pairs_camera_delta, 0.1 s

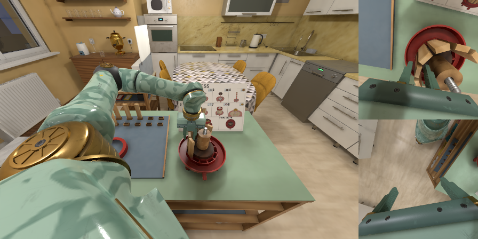R 413 201 50, 0 77 64, -65 -49 59, 110. L 47 77 545, -1 77 64, 100 3 -2, 30. Base. Head 50 40. Camera 564, 0 -77 -64

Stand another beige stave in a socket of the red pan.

R: position x=+0 y=+0 z=+0 | L: position x=+0 y=+0 z=+0 rotation rx=+0.0 ry=+0.1 rz=-0.1 | base forward=+0 left=+0 turn_left=+0.0
